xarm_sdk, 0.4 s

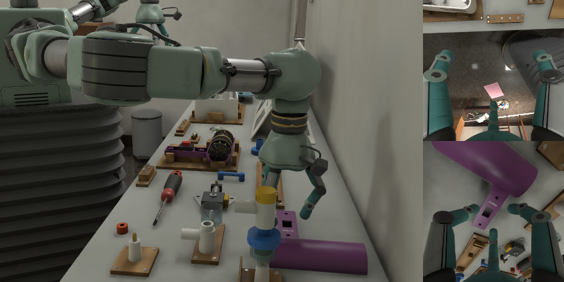R 419 -547 47, 0 0 -100, -88 47 0, 58, tips 0 -37 147, 32 18 147, -32 18 147. L 381 242 244, 0 0 -100, 0 -100 0, 142, tips 0 82 147, 71 -41 147, -71 -41 147. Base. Camera 47 -1136 396, 35 88 -31, 93 -37 1
right.set_servo_cartesian([418.8, -547.2, 47.2, -180.0, 0.2, -118.3])
right.set_gripper_position(347)
right.move_thumb(0.0, -36.8, 146.7)
right.move_index(32.4, 18.5, 146.7)
right.move_middle(-32.1, 18.4, 147.0)
left.set_servo_cartesian([381.4, 242.3, 244.4, -180.0, 0.1, 0.0])
left.set_gripper_position(850)
left.move_thumb(0.0, 82.0, 146.6)
left.move_index(71.1, -41.0, 146.5)
left.move_middle(-71.1, -41.0, 146.5)
base.move(0.0, 0.0, 0.0)

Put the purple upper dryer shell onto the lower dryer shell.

right.set_servo_cartesian([420.9, -546.9, 16.4, -180.0, 0.2, -118.8])
right.move_thumb(0.0, -36.9, 146.7)
right.move_index(32.5, 18.6, 146.7)
right.move_middle(-32.2, 18.5, 146.9)
left.set_servo_cartesian([381.7, 242.0, 244.3, -180.0, 0.1, 0.0])
base.move(0.0, -0.1, 0.0)
